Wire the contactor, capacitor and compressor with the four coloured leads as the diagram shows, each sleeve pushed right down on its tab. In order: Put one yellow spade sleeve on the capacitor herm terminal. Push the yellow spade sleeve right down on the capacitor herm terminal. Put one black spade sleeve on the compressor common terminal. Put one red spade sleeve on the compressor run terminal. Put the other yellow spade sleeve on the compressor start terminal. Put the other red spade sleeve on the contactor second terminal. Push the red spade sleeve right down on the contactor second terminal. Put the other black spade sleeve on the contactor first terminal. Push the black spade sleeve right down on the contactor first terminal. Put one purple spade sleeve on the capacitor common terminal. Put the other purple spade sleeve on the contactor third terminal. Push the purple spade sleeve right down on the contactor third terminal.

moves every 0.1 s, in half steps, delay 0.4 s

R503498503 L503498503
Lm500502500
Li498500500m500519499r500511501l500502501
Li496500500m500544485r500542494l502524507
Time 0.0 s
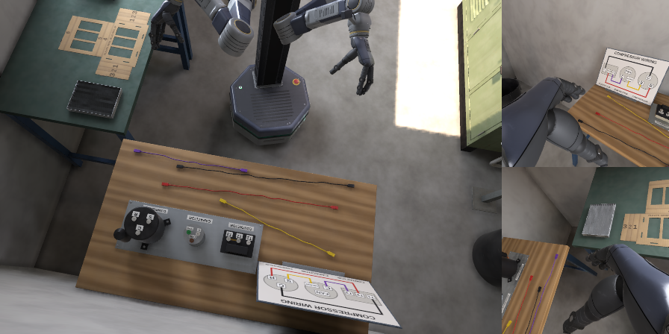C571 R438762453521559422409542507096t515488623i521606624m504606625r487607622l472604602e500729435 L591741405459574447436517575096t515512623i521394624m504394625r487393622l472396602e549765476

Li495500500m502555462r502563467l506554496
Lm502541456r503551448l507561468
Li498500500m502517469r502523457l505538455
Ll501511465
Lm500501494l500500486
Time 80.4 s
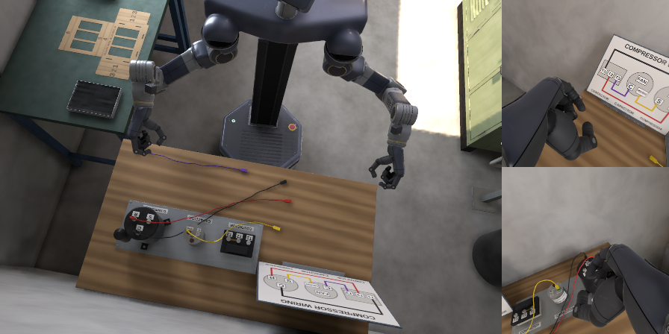C571 R440754346552564444426500432013t517527607i518567608m506544574r490540566l479539559e422790430 L619775329438564455441499580009t517471607i518436607m507457574r490460566l479461559e655795429

R510498498
R521502492
R534512488501498501500
R545522482502494504500
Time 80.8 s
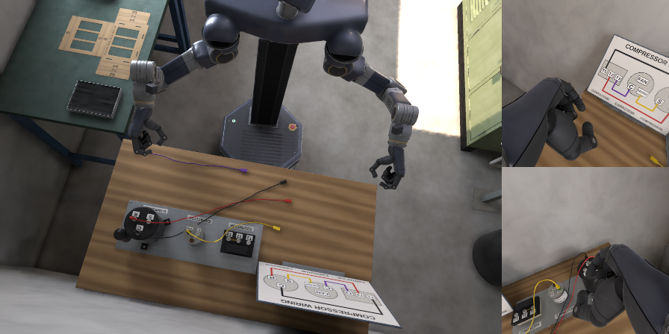C571 R440755346552564444426500432013t517527607i518567608m506544574r490540566l479539559e422790430 L619774329438564455441500580009t517471606i518436607m507457574r490460566l479461559e655795429

R556534476503492506500
R566544472503492506500
R573550467504490507500e519518477
R576554467504490507500e519516477
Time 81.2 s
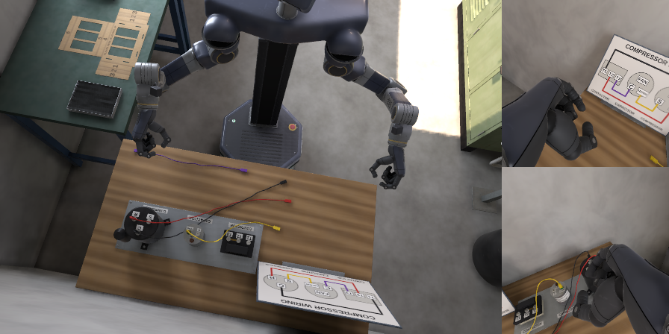C571 R445756344552565445427500431013t517527607i518567608m506544574r490540566l479539559e424791427 L619775329438564455441500580009t517471607i518436607m507457574r490460566l479461559e655795429

R576556467504490507500e524518475
R577556466504490507500e526518473
R576558467504490507500e528516471
R576558467504490507500e529516472
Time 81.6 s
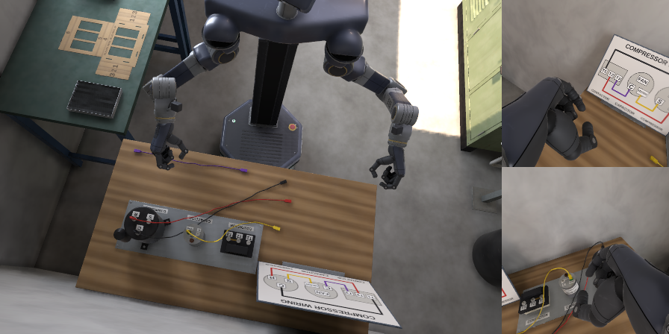C571 R460767336552570451432499426013t517527607i518567608m506544574r490540566l479539559e428795422 L619775329438564455441500580009t517471607i518436607m507457574r490460566l479461559e655795429

R576558467504490507500e529512470
R574558469504490507500e529512470
R573558467504488507500e530510468
R574560466504488507500e533506468
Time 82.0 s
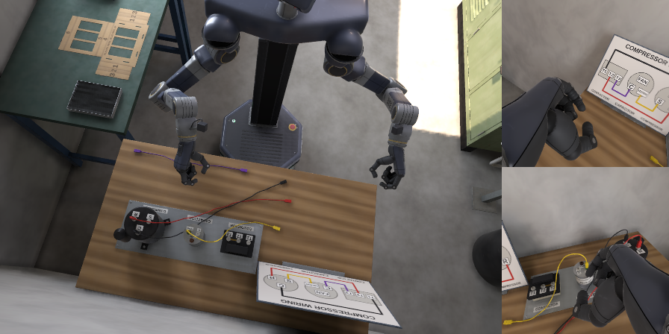C571 R477780329552574458439498421013t517527607i518567608m506544574r490540566l479539559e434799416 L619775329438564455441499580009t517471607i518436607m507457574r490460566l479461559e655795429

R573560467504490507500e533506468
R574560469504490507500e535504467
R574560469504490507500e537502467
R573560467504490507500e539498465
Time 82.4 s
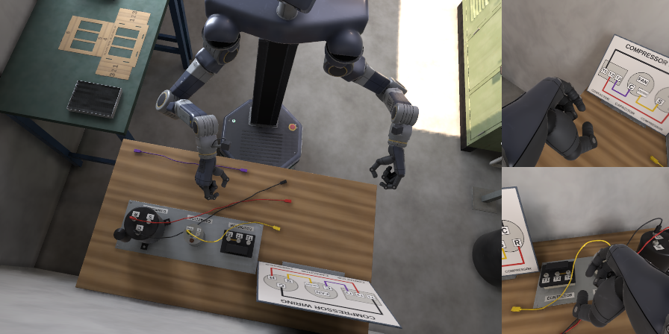C571 R494794321551578465446498416013t517527607i518567608m506544574r490540566l479539559e441801409 L619775329438564455441499580009t517471607i518436607m507457574r490460566l479461559e655795429

R571560469504490507500e542498465
R571560469503490506500e544496465
R570560467503490506500e547494465
R567560470504490507500e549492466
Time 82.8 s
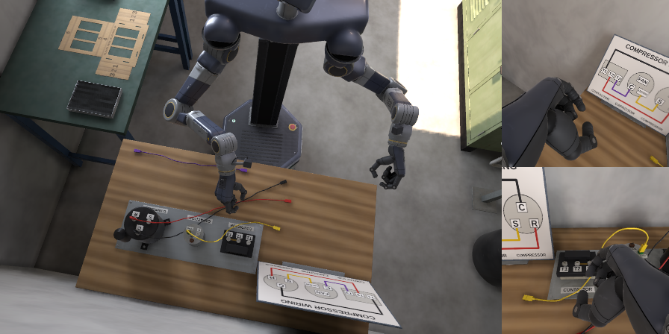C571 R510808313549583472453499412013t517527607i518567608m506544574r490540566l479539559e449801401 L619775329438564455441499580009t517471607i518436607m507457574r490460566l479461559e655795429

R562554473503492506500e547490468
R552546478502492504500
R539538482502494504500
R528528488
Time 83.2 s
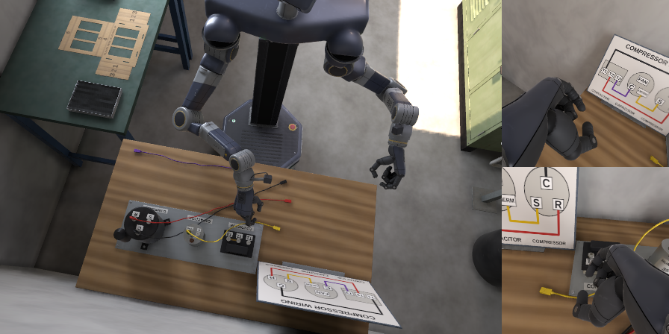C571 R527822306547586480461500408013t517527607i518567608m506544574r490540566l479539559e459800393 L619775329438564455440499580009t517471607i518436607m507457574r490460566l479461559e655795429

R517518494
R508512497500500500500
R501506499
R501500501
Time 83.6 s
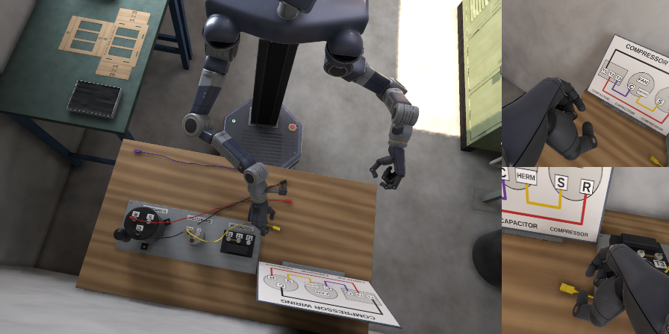C571 R537832301544588484466500406013t517527607i518567608m506544574r490540566l479539559e467798389 L620775329438564455441499580009t517471607i518436607m507457574r490460566l479461559e655795429

hold
hold
hold
hold
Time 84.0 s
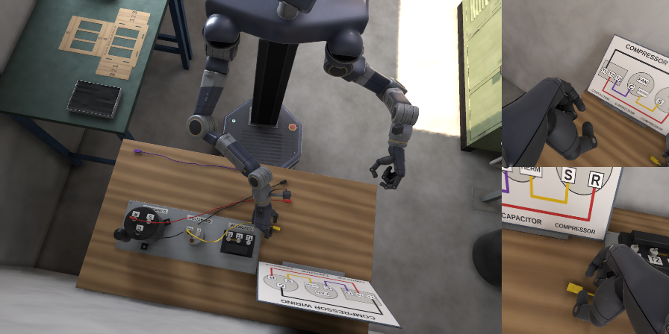C571 R539835300544588484466500406013t517527607i518567608m506544574r490540566l479539559e469799388 L619775329438564455441499580009t517471607i518436607m507457574r490460566l479461559e655795429

R496498502
hold
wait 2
R504506501500498500500
R510514501
